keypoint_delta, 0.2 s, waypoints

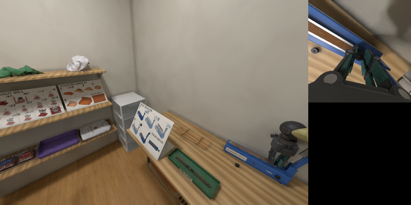R 727 581 405, 8 100 -4, 84 -9 -53, 22. Camera 689, 0 43 90, 100 0 0

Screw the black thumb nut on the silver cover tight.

R500500500508498504490500500
